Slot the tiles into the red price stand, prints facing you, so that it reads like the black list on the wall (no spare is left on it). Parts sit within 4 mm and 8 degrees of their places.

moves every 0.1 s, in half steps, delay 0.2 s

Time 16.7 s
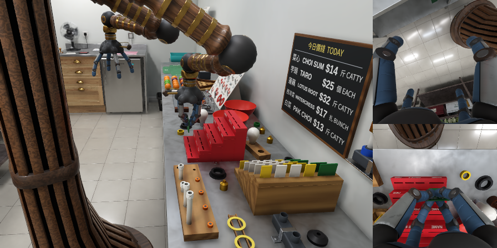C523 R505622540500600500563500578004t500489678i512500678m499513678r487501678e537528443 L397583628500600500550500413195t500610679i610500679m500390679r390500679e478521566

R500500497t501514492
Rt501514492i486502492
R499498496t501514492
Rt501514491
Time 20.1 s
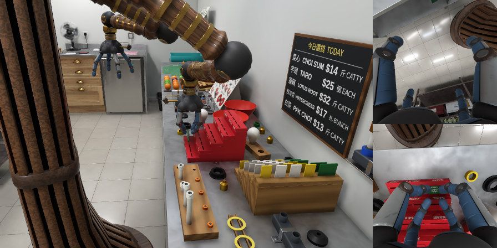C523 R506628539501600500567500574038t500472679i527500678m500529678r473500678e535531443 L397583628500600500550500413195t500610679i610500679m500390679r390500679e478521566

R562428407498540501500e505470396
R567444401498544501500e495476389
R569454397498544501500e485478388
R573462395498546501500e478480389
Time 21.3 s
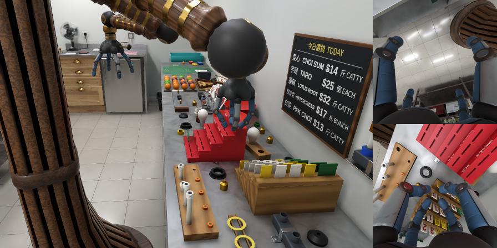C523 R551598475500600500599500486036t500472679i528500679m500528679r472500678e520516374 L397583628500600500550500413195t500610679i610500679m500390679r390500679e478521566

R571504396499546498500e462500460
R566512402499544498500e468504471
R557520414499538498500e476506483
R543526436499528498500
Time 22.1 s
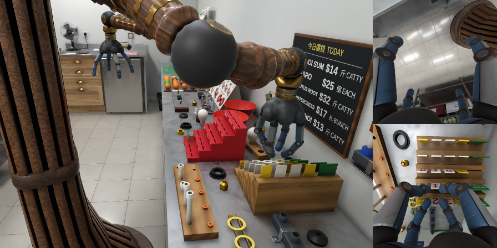C523 R576604440500600500578501437036t500472679i528500679m500528679r472500678e507517363 L397583628500600500550500413195t500610679i610500679m500390679r390500679e478521566

hold
hold
hold
hold
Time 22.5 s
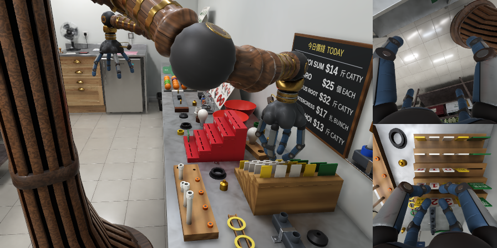C523 R577605440500600500577500436036t500472679i528500679m500528679r472500678e507518363 L397583628500600500550500413195t500610679i610500679m500390679r390500679e478521566

R497496502
R495496503
hold
hold
hold
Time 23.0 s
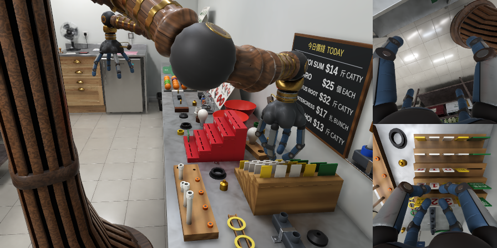C523 R577605440500600500577500436036t500472679i528500679m500528679r472500678e507518363 L397583628500600500550500413195t500610679i610500679m500390679r390500679e478521566

R497514502t500505500i495500500m500495500r504500500
R497532502
R497544502t500505500i494500500m500495500r504500500
R497546502500500500500t500505500i494500500m500495500r504500500e502516513
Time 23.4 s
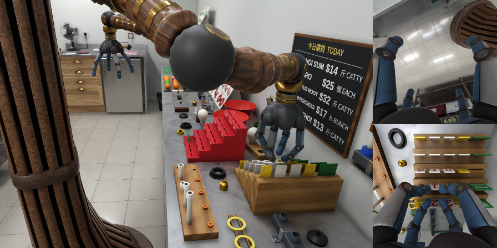C523 R576608440500600500577500436032t500474679i526500679m500526679r474500679e507519364 L397583628500600500550500413195t500610679i610500679m500390679r390500679e478521566

R494538502t500505500i494500500m500495500r504500500
R496524501t500505500i494500499m500494499r504500500
R497512500t500505500i494500499m500494499r505500500
R497504500t500505500i494500500m500495500r505500500
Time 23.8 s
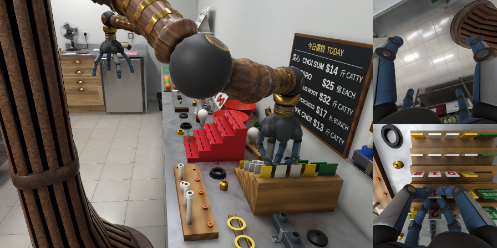C523 R576617440500600500577500436019t500481679i518500679m500519679r479500679e506523366 L397583628500600500550500413195t500610679i610500679m500390679r390500679e478521566

Rt500505500i495500500m500496500r505500500
Rt500505500i495500500m500495500r505500500
Rt500501500i500500499m500500499r505500500
Rt500503498i494500497m500495497r505500497
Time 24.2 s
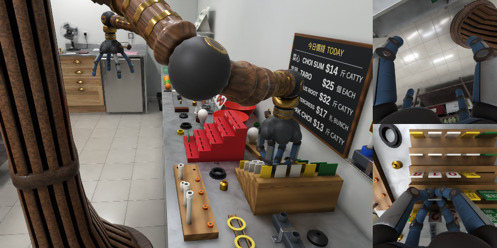C523 R576618440500600500577500436010t500486679i514500680m500516679r483500679e506524366 L397583628500600500550500413195t500610679i610500679m500390679r390500679e478521566

R498494501t500507495i487500492m501488493r511500493
R498488501t500512493i481501489m501482490r516499489
R497478502t500512493m501483490
R496466501
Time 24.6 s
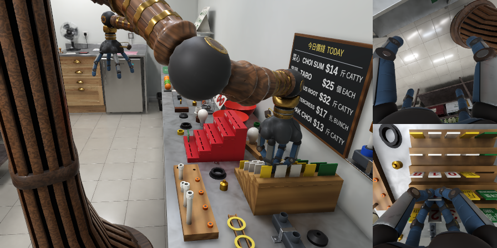C523 R576618440500600500577500436007t500487678i512499679m499514678r486501678e506524366 L397583628500600500550500413195t500610679i610500679m500390679r390500679e478521566

R493446505500498500500m502484491r514498492e510476490
R486428515500492500500e515468490
R464422540500478500500r514497492e521466495
R442428568500464500500e529468506
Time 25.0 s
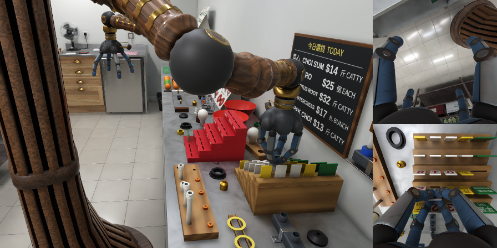C523 R576609441500600500578500437005t500488678i511499678m499513678r487501677e507521364 L397583628500600500550500413195t500610679i610500679m500390679r390500679e478521566

R427444588500454500500e538476520
R422458597500450503500e544484530
R418472599500448503500e549490541
R418480602501448502500e552492549
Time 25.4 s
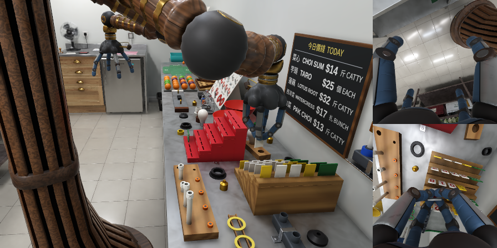C523 R563595456501600500592499462005t500488678i511499678m499513678r487501678e512514364 L397583628500600500550500413195t500610679i610500679m500390679r390500679e478521566

R417490600501446502500i483502490m503485491r514496492e554500562
R415496602500446500500e555504571
R415502602500448500500e555508581
R416508603501448502500e552512591
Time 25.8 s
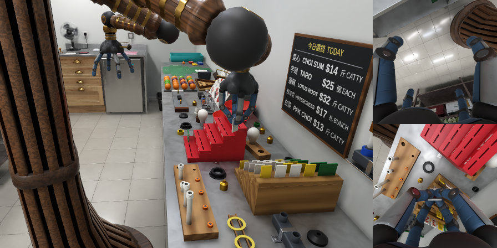C523 R546591478500600500600500502005t500488678i511499678m499513678r487501678e522512375 L397583628500600500550500413195t500610679i610500679m500390679r390500679e478521566

R417516600501446502500e548514599
R418524599501448502500e542516605
R420534595500450500500e536520609
R423546591500452500500e527524611
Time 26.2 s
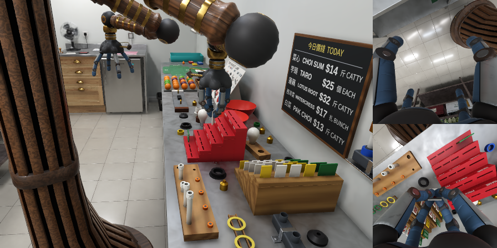C523 R528594500500600500591500541005t500488678i511499678m499513678r487501678e534514394 L397583628500600500550500413195t500610679i610500679m500390679r390500679e478521566

R430562584503456500500i483503490m504485491r514495492e514530603
R440574572503462500500
R459576549503474500500
R475570527502486499500
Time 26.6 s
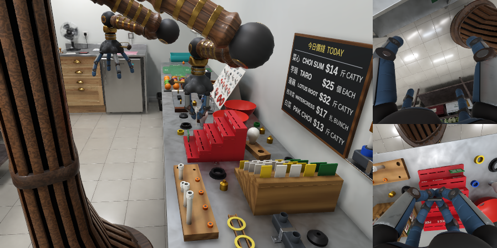C523 R511608522500600499569500573005t500488678i511499678m499513678r487501678e540521423 L397583628500600500550500413195t500610679i610500679m500390679r390500679e478521566

R488556511502494499500
R496538501
R499518498
Rm505485491r513494492
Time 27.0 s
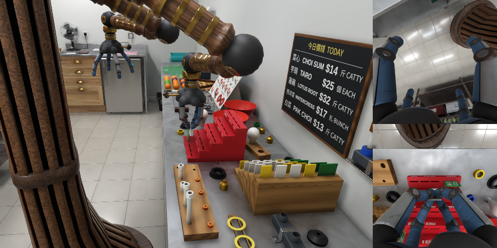C523 R507620526500600499563500577005t500488678i511499678m499513678r487501678e537527429 L397583628500600500550500413195t500610679i610500679m500390679r390500679e478521566

hold
R499498498
hold
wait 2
R499500496
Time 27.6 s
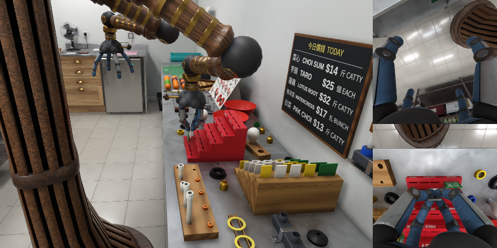C523 R507622526500600500564500577005t500488678i511499678m499513678r487500678e536528429 L397583628500600500550500413195t500610679i610500679m500390679r390500679e478521566

hold
hold
hold
R497516500502498503500e500500503
R497534500503498505500
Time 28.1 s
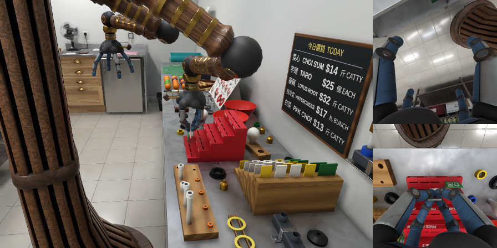C523 R507622525500600500564500577005t500488678i511499678m499513678r487500678e536528428 L397583628500600500550500413195t500610679i610500679m500390679r390500679e478521566

R497540500t500512493i483504490m506485491r513493492
R497538500
R496530498
R496522498
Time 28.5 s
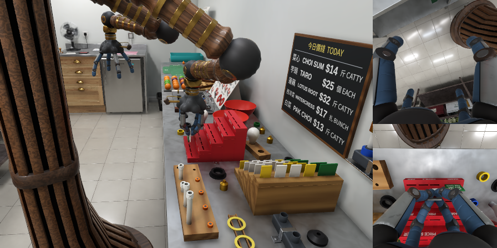C523 R507628525498600501563500578005t500488678i511499678m499513678r487500678e535529428 L397583628500600500550500413195t500610679i610500679m500390679r390500679e478521566

R499518498
R500516500
R498516501
R497516500
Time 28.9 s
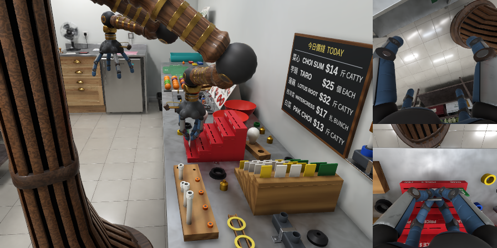C523 R507634525498600501563500578005t500488678i511499678m499513678r487500678e533532428 L397583628500600500550500413195t500610679i610500679m500390679r390500679e478521566

R497510500
hold
Ri483505489m507486491r512492492
hold
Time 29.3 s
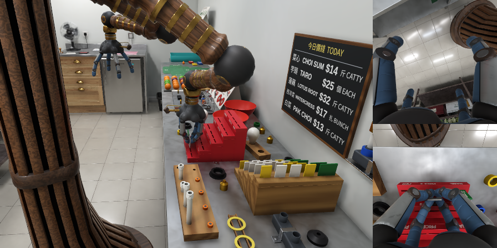C523 R507638525498600501563500578005t500488678i511499678m499513678r487500678e532534429 L397583628500600500550500413195t500610679i610500679m500390679r390500679e478521566

R499500498t500509495i487504493m504489494r509496495
Rt500503498i496501497m502496498r503498498
Rt500499500i501500500m500501500r499500500
Rt500499500i501500500m500501500
Rt500498500i502500500m500502500r498499500
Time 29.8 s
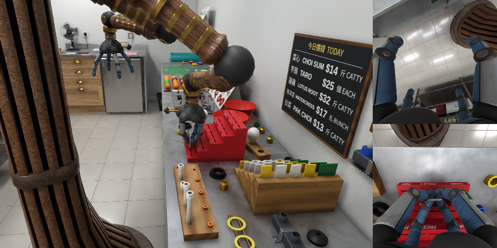C523 R507638525498600502563500578006t500487678i512499679m499513678r486501678e532534429 L397583628500600500550500413195t500610679i610500679m500390679r390500679e478521566

Rt500498500i502501500m501502500r498499500
R499496498t500494500i508501500m501506500r494499500
R499482498t500487500i514501500m501512500r487499500
R499464498m501512500r488500501e513482501
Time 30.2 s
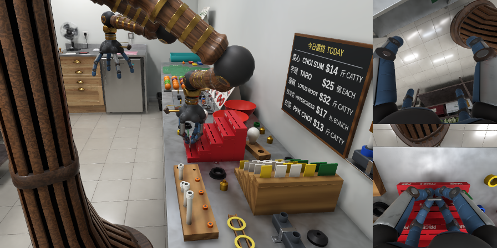C523 R507638525498600502563500578011t500485679i514499679m499515678r484501678e532534429 L397583628500600500550500413195t500610679i610500679m500390679r390500679e478521566

R501438494498504501500m501508501r493500501e518472495
R508414487498510501500e521466481
R531404464500526500500e515464448
R552408439499544498500e502468420
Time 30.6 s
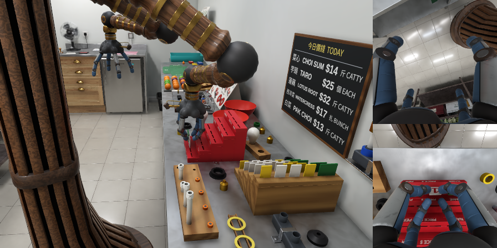C523 R507630525498600501564500577034t500473679i527500678m500526678r472500678e535530427 L397583628500600500550500413195t500610679i610500679m500390679r390500679e478521566

R570428419497558500500e487478402
R579450407498566501500e474486394
R584470401500572500500e462494394
R588482399497574500500e455500402
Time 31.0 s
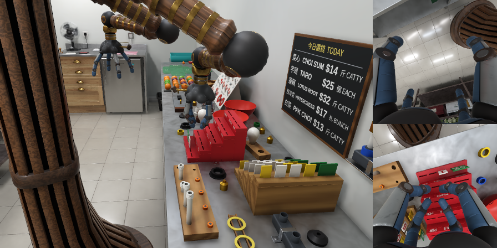C523 R520610511499600502587500549036t500472679i528500679m500528679r472500679e533523404 L396583628500600500550500413195t500610679i610500679m500390679r390500679e478521566

R588494399497574500500e450506415
R587502402497574500500e449508428
R584512401496572498500e448512441
R583520402496570498500e451518454
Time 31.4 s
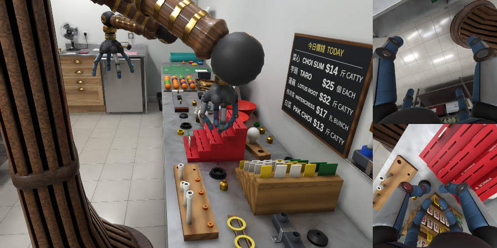C523 R540607489499600502600501495036t500472679i528500679m500528679r472500679e522524384 L397583628500600500550500413195t500610679i610500679m500390679r390500679e478521566

R574528414497564500500e458520468
R560534428497552500500e468522483
R540536452499534498500e479520495
R520534476499518498500e488516504
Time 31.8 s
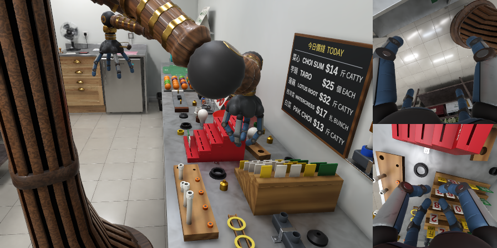C523 R556611470499600501587501451036t500472679i528500679m500528679r472500679e513527376 L397583628500600500550500413195t500610679i610500679m500390679r390500679e478521566

R505518494498506497500e497508507
R498504501e503502505
hold
R496498501500500500500
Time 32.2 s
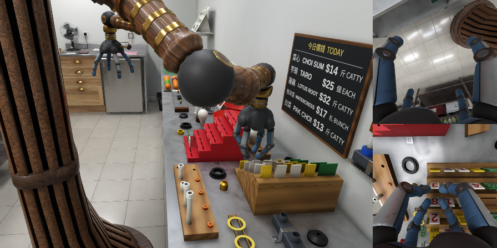C523 R563618463499600500577501436036t500472679i528500679m500528679r472500679e510530375 L397583628500600500550500413195t500610679i610500679m500390679r390500679e478521566

R497498500
R498500501t500502500i498500500m500497500r502500500
R497514502t500504500i495500500m500495500r504500500
R495530503502500499500t500504500m500495500r504500500
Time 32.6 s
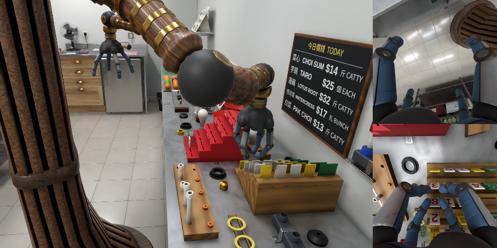C523 R562618463499600500577500436036t500472679i528500679m500528679r472500679e510530375 L397583628500600500550500413195t500610679i610500679m500390679r390500679e478521566

R495540503t500504500i495500500m500494500r505500500
R497544502t500504500i495500500m500494500r505500500
R497536502t500504500i495500500m500494500r505500500e501510512
R497526502t500504500i495500500m500494499r505500500
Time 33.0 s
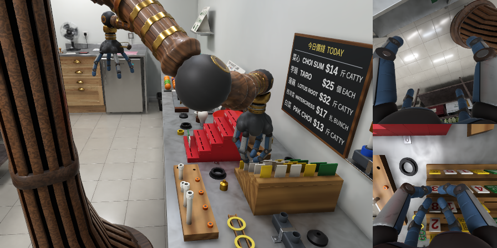C523 R562624464500600500577501436027t500476679i523500679m500523679r476500679e508533376 L397583628500600500550500413195t500610679i610500679m500390679r390500679e478521566

R497512500t500504500i495500500m500494499r505500500
R497504500t500504500i495500500m500494500r505500500
Rt500505500i494500500m500495500r505500500
Rt500505500i494500500m500500499r505500500
